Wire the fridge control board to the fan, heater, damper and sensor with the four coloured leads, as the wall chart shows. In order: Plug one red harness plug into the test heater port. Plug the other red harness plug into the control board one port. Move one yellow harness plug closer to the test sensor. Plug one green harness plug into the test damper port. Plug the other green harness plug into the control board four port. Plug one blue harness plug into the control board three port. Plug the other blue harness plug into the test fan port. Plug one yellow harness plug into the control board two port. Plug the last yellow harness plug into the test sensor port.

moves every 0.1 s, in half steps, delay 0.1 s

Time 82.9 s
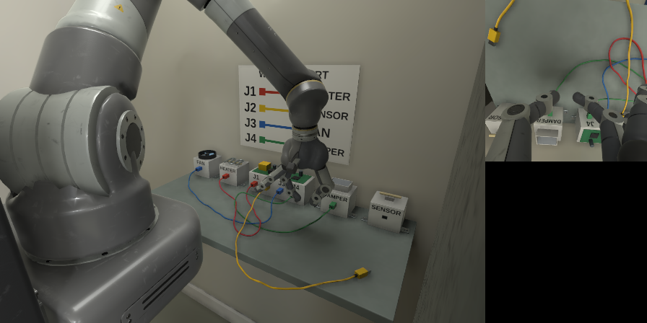C521 R541590415509599513417500556023t500476676i530624657m500523678r470621660e463455394

R551502396500512500500
R551504396498510502500
R548516404498510502500
R545530410498510500500
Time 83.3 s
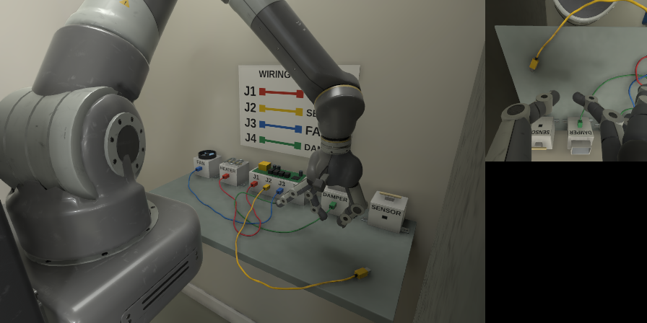C521 R552591392509599512422499562023t500476676i530625657m500523678r470622660e474453389

R537542423498508500500
R529546441500506500500
R520542460500504500500
R514534476
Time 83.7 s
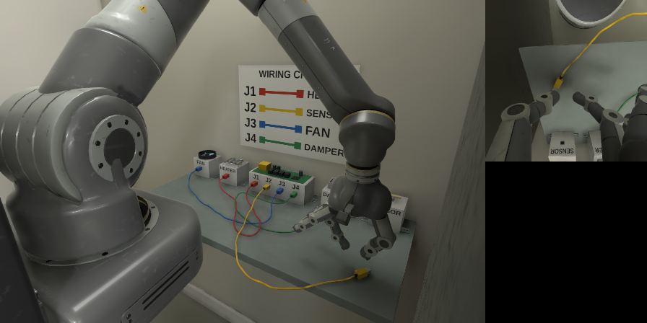C521 R560601376509599511426499567023t500476676i530625657m500523678r470622660e491459388

R506518489
hold
hold
hold
